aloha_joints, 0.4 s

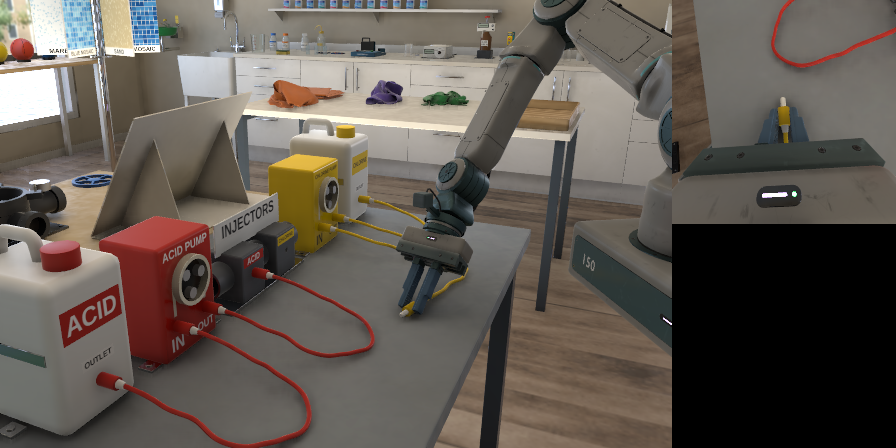R joints 88 65 44 129 10 7 66, 409 -160 17, 48 46 -74, 69 -72 0, 16. Torso joints 587. Base. Camera 662 727 472, -14 -93 -33, -99 14 0
[1.538, 1.129, 0.774, 2.257, 0.176, 0.124, 1.143, 0.14, 0.587, 0.000, 0.000, 0.000]

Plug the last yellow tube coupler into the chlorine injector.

[1.528, 0.957, 0.826, 2.320, 0.283, 0.096, 1.246, 0.00, 0.587, 0.000, 0.000, 0.000]
